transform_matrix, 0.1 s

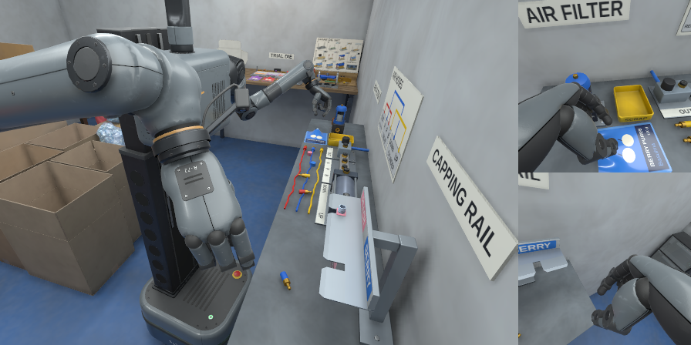R 442 -427 1091, 12 21 -97, 67 -74 -8, 13, tips 17 26 123, 25 67 125, 6 44 75, -13 40 67. L 341 618 955, 8 -50 -86, -92 -37 13, 12, tips 17 -24 123, 25 -61 123, 6 -44 74, -13 -40 66. Base. Camera 564 -643 1358, -33 79 -51, 91 41 3
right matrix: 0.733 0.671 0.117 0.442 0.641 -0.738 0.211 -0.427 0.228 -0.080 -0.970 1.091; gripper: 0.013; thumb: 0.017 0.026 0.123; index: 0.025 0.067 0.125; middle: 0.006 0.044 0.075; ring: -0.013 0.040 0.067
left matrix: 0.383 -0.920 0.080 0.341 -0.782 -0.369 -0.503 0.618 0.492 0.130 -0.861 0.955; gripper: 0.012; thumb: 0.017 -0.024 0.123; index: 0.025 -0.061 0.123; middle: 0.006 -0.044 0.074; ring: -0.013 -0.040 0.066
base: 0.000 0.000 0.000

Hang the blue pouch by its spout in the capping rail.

right matrix: 0.560 0.828 0.033 0.438 0.820 -0.559 0.122 -0.460 0.119 -0.042 -0.992 1.091; index: 0.026 0.067 0.125; middle: 0.006 0.044 0.074; ring: -0.013 0.040 0.066
left matrix: 0.427 -0.896 0.120 0.331 -0.727 -0.419 -0.544 0.655 0.538 0.146 -0.830 0.929; gripper: 0.009; thumb: 0.017 -0.026 0.123; index: 0.025 -0.064 0.124
